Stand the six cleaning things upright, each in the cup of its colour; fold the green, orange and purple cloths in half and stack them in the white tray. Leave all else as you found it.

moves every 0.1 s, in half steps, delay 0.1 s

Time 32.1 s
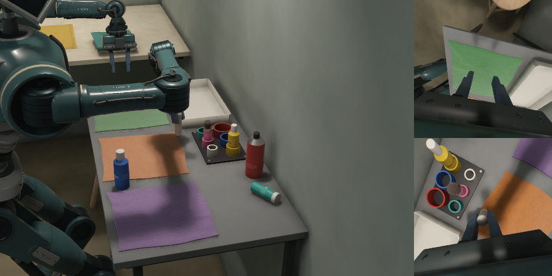C530 R484713638521597486444500417021e484657571 L430709722507597475597500526042e352657729

R596484454499520499500
R587492458500518500500
R573504464500516500500
R546518478500510500500
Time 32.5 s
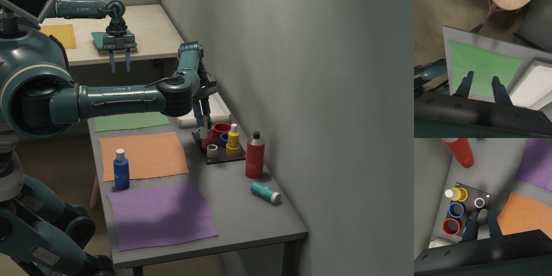C530 R504710629519597483433500426021e486655563 L430709722507597475597500526042e352657729

R521528490500504497500
R506520497
hold
hold
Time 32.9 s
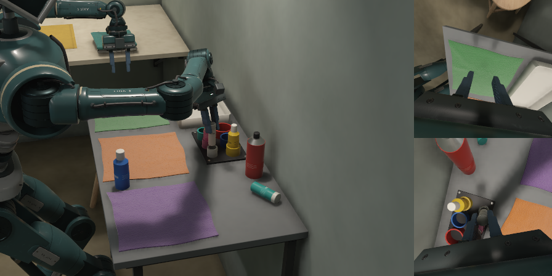C530 R510714626519597482429501429021e486657561 L430709722507597475597500526042e352657729

hold
R500504503
R500510503
R500512503
R500512500
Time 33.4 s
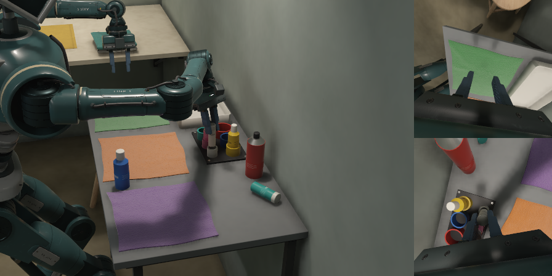C530 R510716626519596482429501429021e486658561 L430709722507597475597500526042e352657729

R500512500
R500512500
R500512500
R499512501
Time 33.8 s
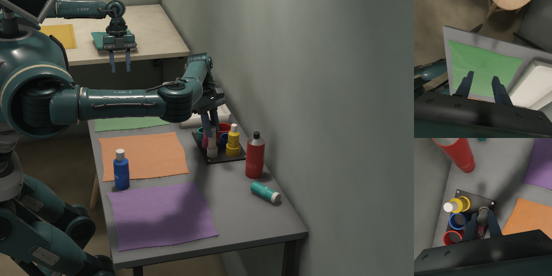C530 R510718626519596482429501429021e486659562 L430709722507597475597500526042e352657729

R500512500
R500512500
R500512500
R499510501
